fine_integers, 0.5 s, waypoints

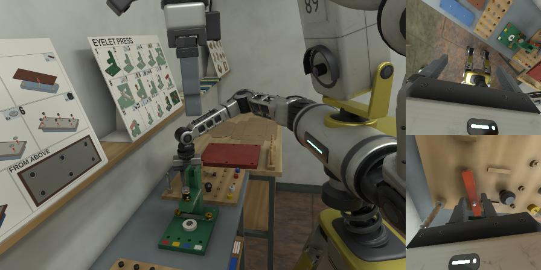R 432 -393 875, 0 0 -100, -100 -1 0, 35. L 376 147 1347, 0 0 -100, 0 -100 0, 110. Base. Camera 370 530 1429, -1 -94 -35, -100 4 -8
43242,-39321,87461,22367,-22050,-63,3550,37602,14727,134717,31411,12,19,11000,0,0,0

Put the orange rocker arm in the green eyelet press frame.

43263,-39314,85755,22382,-22042,-47,3550,37613,14722,134715,31411,12,17,11000,7,-10,-4
